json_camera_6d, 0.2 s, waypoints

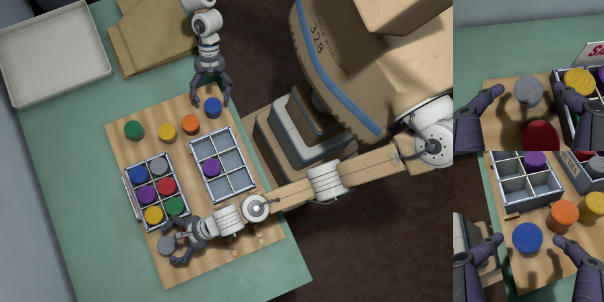R -46 -164 1285, 3 81 58, -100 5 -1, 71, tips 0 -44 146, 0 44 147. L -162 262 1178, -71 38 60, -31 -93 22, 70, tips 0 44 146, 0 -43 147. Base. Camera 1315, 0 -23 -97
{"right": {"position": [-0.046, -0.164, 1.285], "rotation": [0.035, 0.584, -0.811, -0.999, 0.047, -0.009], "gripper": 0.071, "thumb": [0.000, -0.044, 0.146], "index": [0.000, 0.044, 0.147]}, "left": {"position": [-0.162, 0.262, 1.178], "rotation": [-0.634, 0.029, -0.773, -0.309, -0.926, 0.218], "gripper": 0.070, "thumb": [0.000, 0.044, 0.146], "index": [0.000, -0.043, 0.147]}, "base": [0.000, 0.000, 0.000]}

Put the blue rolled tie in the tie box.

{"right": {"position": [-0.044, -0.155, 1.298], "rotation": [0.035, 0.584, -0.811, -0.999, 0.046, -0.010], "gripper": 0.062, "thumb": [0.000, -0.040, 0.146], "index": [0.000, 0.039, 0.147]}, "left": {"position": [-0.162, 0.262, 1.178], "rotation": [-0.634, 0.030, -0.773, -0.309, -0.926, 0.218], "gripper": 0.071, "thumb": [0.000, 0.044, 0.146], "index": [0.000, -0.043, 0.147]}, "base": [0.000, 0.000, 0.000]}
